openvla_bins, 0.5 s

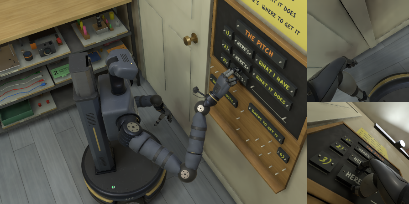R 384 -124 1697, 89 -38 26, -7 -67 -74, 38, tips 15 19 124, 24 72 125, 6 72 125, -10 43 56, -22 42 51. L 64 134 2422, -24 78 58, -81 17 -56, 96, tips 15 12 123, 21 -106 124, 4 -106 125, -13 -107 122, -28 -104 102. Base. Camera 2207, -6 -68 -73

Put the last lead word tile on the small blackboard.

133 126 130 128 128 128 60 128 125 130 128 130 129 128 129 129 128 128 128 128 128 128 128 128 128 128 128 128 255 128 128 128 128 128 128 128 128 128 128 128 128 128 128 128 128 128 128
